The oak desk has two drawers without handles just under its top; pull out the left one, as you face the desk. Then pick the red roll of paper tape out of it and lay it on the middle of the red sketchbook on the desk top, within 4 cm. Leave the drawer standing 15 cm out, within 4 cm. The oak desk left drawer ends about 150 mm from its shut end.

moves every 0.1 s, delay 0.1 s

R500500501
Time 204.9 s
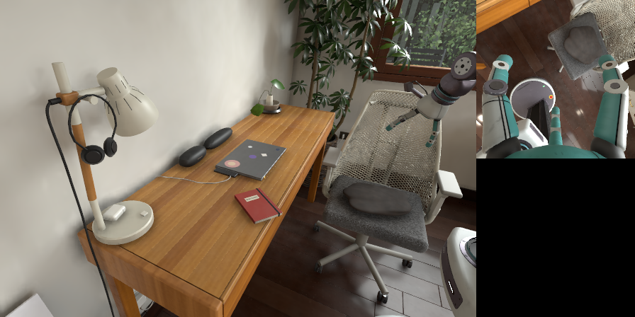C529 R632572437492588548600505508119t500431623i559534623m441534623e646517354

Rt500497499i503502499m497502499
Rt500487494i511506494m489506494
Rt500476485i521512485m479512485
Rt500473479i524514479m476514479
Rt500480482i519511481m481511481
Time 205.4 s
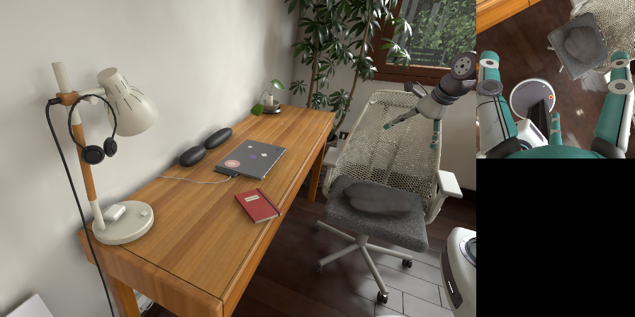C529 R632572437492588548600504508119t500414614i574543615m426543615e646518354

hold
hold
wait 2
R499501500500499500500t500499499
R495507499501494498500
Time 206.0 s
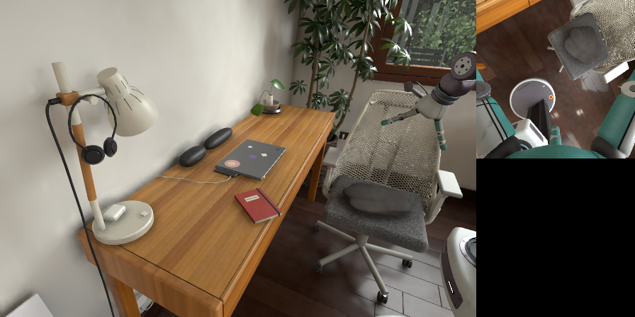C529 R632572437492588548600504508119t500399599i587550600m413550600e646517354

R489513498502489496500
R483520495503482494500
R479526494504477492500
R475530493505474490500
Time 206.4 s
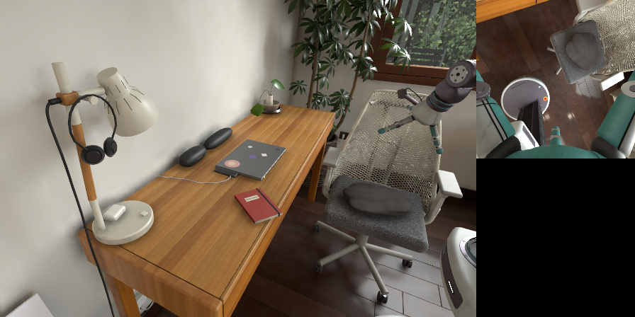C529 R627579435489586549596496529119t500399600i587550600m413550600e646517354

R472533492505472490500
R471534492506471490500
R471534492507471490500
R471533492507471490500
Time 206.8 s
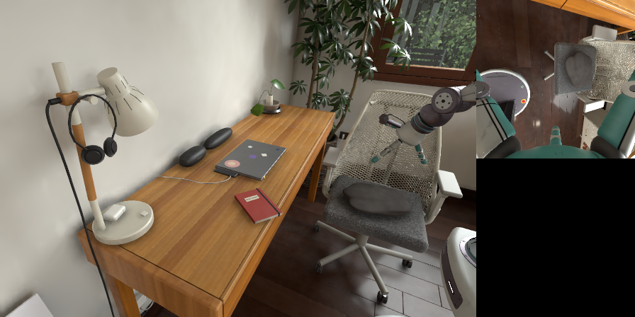C529 R616593432481584550573478564119t500399600i587550600m413550600e643518358

R471533491507471489500
R471534491508471489500
R471535491509471490500
R471535491509471490500
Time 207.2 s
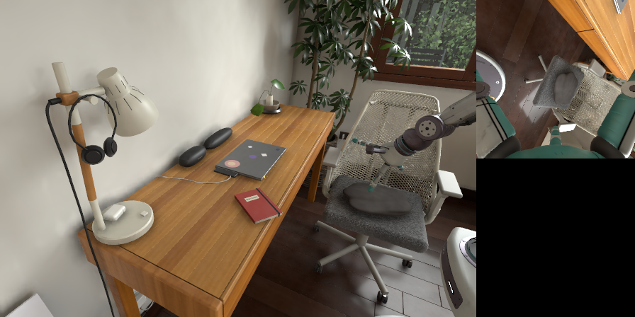C529 R605606429474583550540462583119t500399600i587550600m413550600e639519365

R471534490509472490500
R471535490510472491500
R471535490511472491500
R471535489512472491500
